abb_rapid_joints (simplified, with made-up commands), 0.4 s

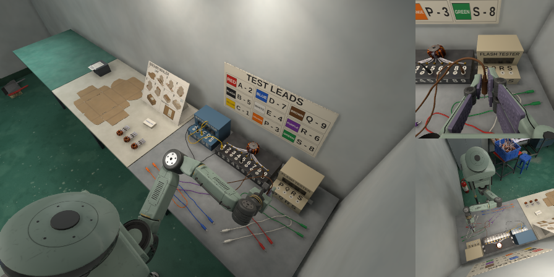R joints -24 111 75 115 -60 -96 91, 748 -251 209, 82 1 -57, 1 -100 -1, 10. Torso joints 600. Base. Camera 262 -396 1122, 44 46 -77, 69 -73 -4
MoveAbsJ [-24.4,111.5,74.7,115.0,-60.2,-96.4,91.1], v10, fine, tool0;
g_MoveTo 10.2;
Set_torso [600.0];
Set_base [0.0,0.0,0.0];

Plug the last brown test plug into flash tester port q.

MoveAbsJ [-16.7,106.0,97.1,108.3,-18.0,-88.5,78.5], v300, fine, tool0;
g_MoveTo 0.0;
Set_base [-0.1,0.0,0.0];
